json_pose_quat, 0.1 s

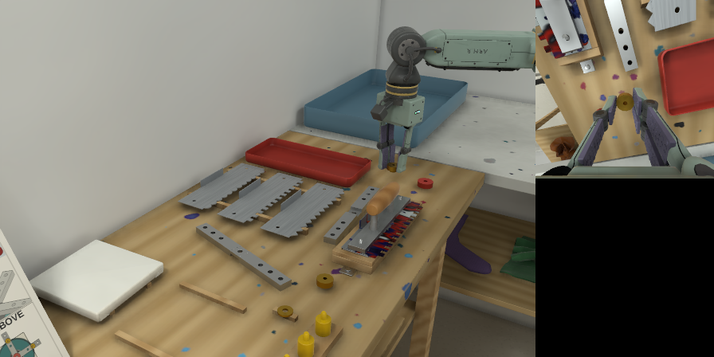R 670 -83 883, -1 0 -100, 100 -2 -1, 25. Base. Camera 67 890 1366, 65 -63 -43, -70 -71 0
{"arm": {"position": [0.670, -0.083, 0.883], "rotation": [0.003, -0.714, -0.700, 0.000], "gripper": 0.025}, "base": [0.000, 0.000, 0.000]}

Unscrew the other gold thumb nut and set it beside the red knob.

{"arm": {"position": [0.678, -0.092, 0.861], "rotation": [0.003, -0.823, -0.568, 0.000], "gripper": 0.000}}
